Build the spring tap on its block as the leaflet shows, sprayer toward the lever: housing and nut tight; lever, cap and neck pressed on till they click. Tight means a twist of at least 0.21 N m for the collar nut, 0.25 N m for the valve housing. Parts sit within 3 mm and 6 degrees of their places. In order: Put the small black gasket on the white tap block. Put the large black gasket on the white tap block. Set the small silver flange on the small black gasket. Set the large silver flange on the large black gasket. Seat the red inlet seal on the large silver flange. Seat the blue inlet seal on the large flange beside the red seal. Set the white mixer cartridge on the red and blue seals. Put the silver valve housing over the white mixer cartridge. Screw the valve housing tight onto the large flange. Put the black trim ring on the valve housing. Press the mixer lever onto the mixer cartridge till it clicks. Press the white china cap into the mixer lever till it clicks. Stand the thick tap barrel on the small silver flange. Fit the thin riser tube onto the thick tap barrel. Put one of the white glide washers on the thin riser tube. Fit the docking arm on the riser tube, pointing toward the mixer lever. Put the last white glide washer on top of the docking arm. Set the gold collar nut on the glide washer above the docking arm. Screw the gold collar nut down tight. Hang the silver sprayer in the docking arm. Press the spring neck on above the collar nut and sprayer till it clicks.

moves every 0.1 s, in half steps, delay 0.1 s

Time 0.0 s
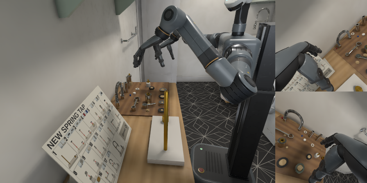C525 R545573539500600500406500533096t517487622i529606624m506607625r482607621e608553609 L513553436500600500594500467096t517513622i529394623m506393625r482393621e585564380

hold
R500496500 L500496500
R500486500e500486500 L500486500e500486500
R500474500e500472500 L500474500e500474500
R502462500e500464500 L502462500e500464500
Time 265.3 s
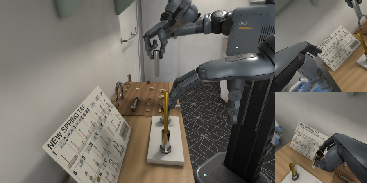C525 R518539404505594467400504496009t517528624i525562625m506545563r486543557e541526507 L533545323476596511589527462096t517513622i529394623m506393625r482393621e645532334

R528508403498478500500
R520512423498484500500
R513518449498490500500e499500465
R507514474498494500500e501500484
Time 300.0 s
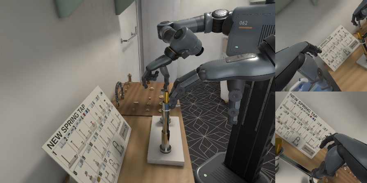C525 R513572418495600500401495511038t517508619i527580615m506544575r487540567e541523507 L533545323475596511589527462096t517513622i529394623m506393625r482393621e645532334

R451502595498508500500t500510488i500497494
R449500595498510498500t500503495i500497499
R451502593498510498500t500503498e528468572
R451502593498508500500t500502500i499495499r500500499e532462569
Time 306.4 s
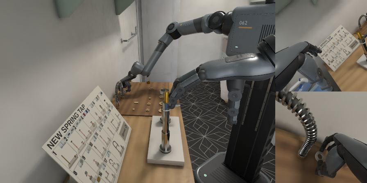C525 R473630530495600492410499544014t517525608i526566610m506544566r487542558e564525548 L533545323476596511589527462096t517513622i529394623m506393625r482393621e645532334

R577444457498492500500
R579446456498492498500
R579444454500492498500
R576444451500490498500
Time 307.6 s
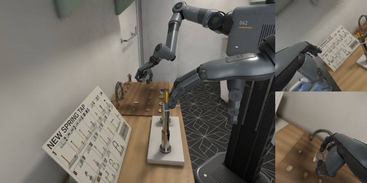C525 R507597485497599490402499521014t517525608i526566610m506544566r487542558e572501552 L533545323476596511589527462096t517513622i529394623m506393625r482393621e645532334

R516460405500488498500m500500501r500500501
R514460406500488500500m500500502r500500502e466538480
R514462406500488500500
R514460404500486500500r500500502
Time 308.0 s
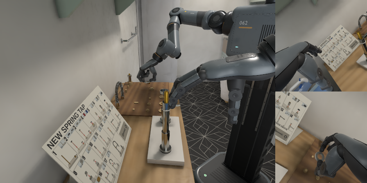C525 R510588464498599490401499512015t518524607i526565609m506544568r487542560e564510548 L533545323475596511589527462096t517513622i529394623m506393625r482393621e645532334

R516462405500486500500
R516462405500488500500
R514460406498488500500
R514460406498488500500e455532433
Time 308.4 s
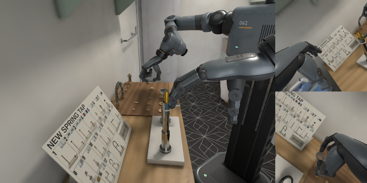C525 R513579443499599490400499502015t518524607i526565609m506544568r487542561e554520538 L533545323476596511589527462096t517513622i529394623m506393625r482393621e645532334

R514462406500488500500e455522427
R514460406500488500500e459520424
R514460406500488500500t499502500
R514460406498488500500r500500499
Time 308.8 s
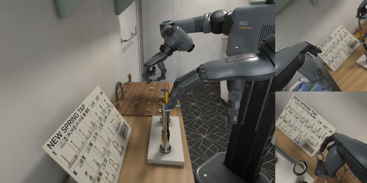C525 R517571422500600490400499493015t518524608i526565609m506544568r487542561e545525521 L533545323476596511589527462096t517513622i529394623m506393625r482393621e645532334

R516460405498486500500t499503499i499496498m500500499
R514460406500486500500i500495498
R514462406500488500500t500503498r500500499
R516470405498488500500m500500499e490490416
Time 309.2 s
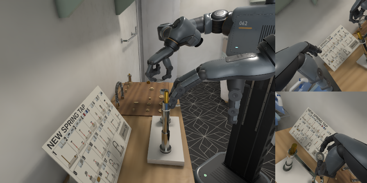C525 R520562400501600490401500483014t517525608i526565609m506544567r487542560e540526501 L533545323476596511589527462096t517513622i529394623m506393625r482393621e645532334

R517484409498488500500r500500499
R513504430500490502500m500501499
R508530466500494502500r500501499
R504534491m500500499
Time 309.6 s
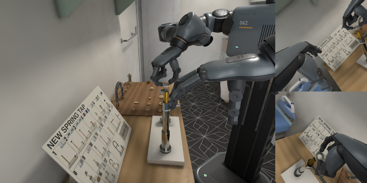C525 R523563385501600491403499476014t517525608i526566609m506545566r487542559e540527488 L534545322475596511589527462096t517513622i529394623m506393625r482393621e645532334

R500518502
R500504502
hold
hold
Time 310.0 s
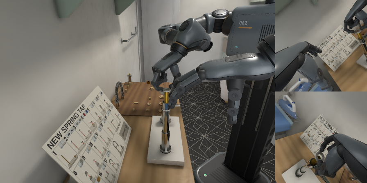C525 R523565385501600491403499476014t517525608i526566609m506544565r487543558e541528488 L533545323476596511589527462096t517513622i529394623m506393625r482393621e645532334

R502504500504500499500
R500508502506500499500
R500514502504500499500
R500524502
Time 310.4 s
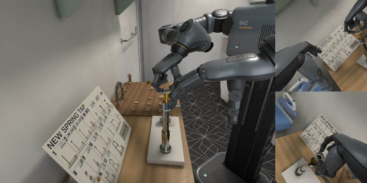C525 R524567385502600494403500475014t517525608i526566609m506544565r487543558e541528487 L533545323476596511589527462096t517513622i529394623m506393625r482393621e645532334

R500538500
R498548500
R500540500
R500526500t500502499i499496498
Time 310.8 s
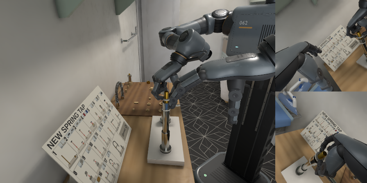C525 R523576385502600494403500475014t517525608i526566609m506544565r487543558e542532487 L533545323476596511589527462096t517513622i529394623m506393625r482393621e645532334

R500512500t500501500i500498500e500498500
Rt500499500i500501500
Rt500498500i500502500
Rt500497500i500503500
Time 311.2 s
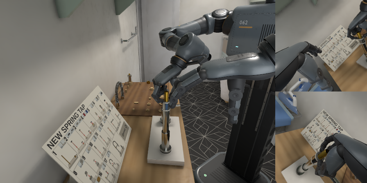C525 R524577385501600493403500475015t517524608i526566609m506544565r487543558e541532487 L534545323475596511589527462096t517513622i529394623m506393625r482393621e645532334

Rt500497500i500503500
Rt500494500i500507500m500500502r500499501
Rt500496500m500499505r500499504
Rm500500506r500499505
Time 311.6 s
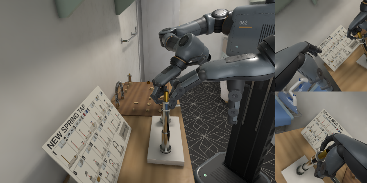C525 R523577385502600494403500475024t517519608i526573609m506544567r487542560e542532487 L533545323476596511589527462096t517513622i529394623m506393625r482393621e645532334

Rm500500506r500499505
Rm500500505r500499504
Rr500499503
Rm500500502
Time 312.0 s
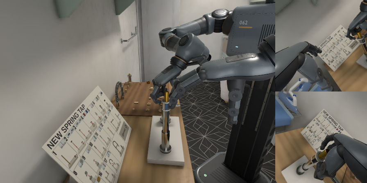C525 R523577385502600494403500475025t517518608i526574609m506543574r487540566e542532487 L533545323476596511589527462096t517513622i529394623m506393625r482393621e645532334

Rr500500501
Rr500500501
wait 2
R498488509
R497476517
R496472521
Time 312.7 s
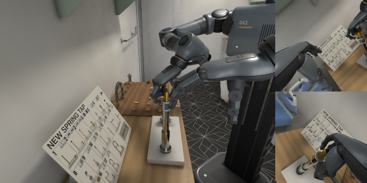C525 R523576386501600494403500475025t517518608i526574609m506544575r487540567e541531489 L533545323476596511589527462096t517513622i529394623m506393625r482393621e645532334

R496476519
R498484511
hold
hold
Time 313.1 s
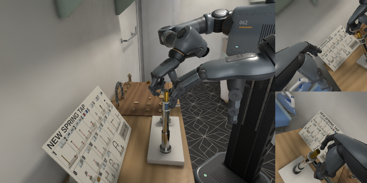C525 R522571390502600493403500476025t517518608i526574609m506544575r487540567e541530491 L533545323475596511589527462096t517513622i529394623m506393625r482393621e645532334

hold
R500500500
Rt500499503i500503505
Rt500491511i501513513
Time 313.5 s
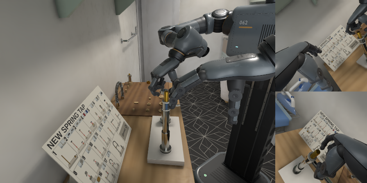C525 R522571389502600494403500476025t517518608i526575610m506544575r487540567e541530491 L533545323476596511589527462096t517513622i529394623m506393625r482393621e645532334

Rt500479515i502524515
Rt500473511i502526509
Rt501478504
Ri501507499
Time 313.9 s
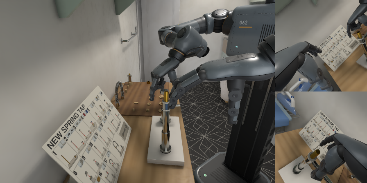C525 R522571389502600494403500476066t517492623i529603624m506544575r487540567e541530491 L533545323476596511589527462096t517513622i529394623m506393625r482393621e645532334

Rt500495499
hold
R499500504t500503501i500498501
R494496522500506500500t500509502i499492501
R486492545500514500500t500514502i499489501
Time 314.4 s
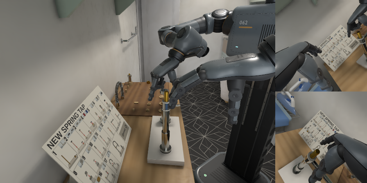C525 R522571391501600494403500477066t517491623i529602625m506544575r487540567e541530493 L533545323476596511589527462096t517513622i529394623m506393625r482393621e645532334

R479488571498522500500t500512500i499489500
R473484591498528500500t500510500i499489500e503486569
R470482599498530498500t500509500i499488500e506480576
R469482602498530498500t500512500i499487500e511478577
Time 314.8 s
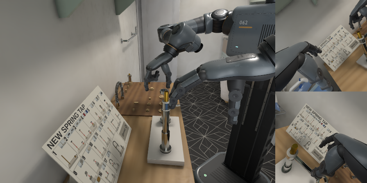C525 R516568410500600491400500497045t517505624i527587625m506544575r487540567e542527507 L533545323475596511589527462096t517513622i529394623m506393625r482393621e645532334

R473490603498532500500t500503500i500498500
R477498604500532500500t500504500i500497500m500500499r500500499
R483512603500532500500t500499500i500498500m500500501r500499500
R490524606498532500500t500502500i500495500m500500501r500500501
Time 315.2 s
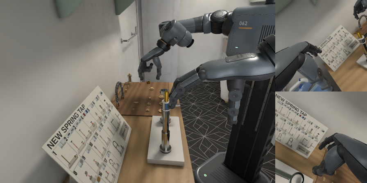C525 R510568432498599490402500521036t517511624i527581625m506544574r487540566e547524524 L533545323475596511589527462096t517513622i529394623m506393625r482393621e645532334

R495534603498532500500t500502500i500496500m500500501r500500501
R500542598498532500500t500503500i500497500e536472560
R502546595498530500500t500503500e537468556
R502546595500530500500t500503500
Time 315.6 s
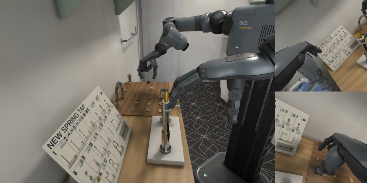C525 R510576455494599488410500544031t517513624i526577625m506544575r487540567e555518539 L533545323475596511589527462096t517513622i529394623m506393625r482393621e645532334

R502546595500530500500i500496500m500500499r500500499
R502546597498530500500i500499500
R502546597498530500500t499501500i500501500
R502546597498530502500i500502500
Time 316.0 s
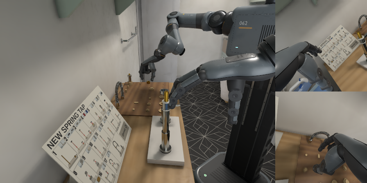C525 R510587477491599488423501564028t517515624i526575625m506544575r487540566e564511548 L533545323475596511589527462096t517513622i529394623m506393625r482393621e645532334

R502546595498530502500t500501500
R502546595498530502500
R500546596500530502500
R500546598500530500500
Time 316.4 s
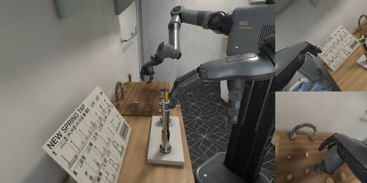C525 R510597498487599490440500580028t517516624i526576625m506544575r487540566e570504552 L533545323475596511589527462096t517513622i529394623m506393625r482393621e645532334

R502546595498530500500
R502544595498530502500
R502544597498530502500
R502546597498530502500
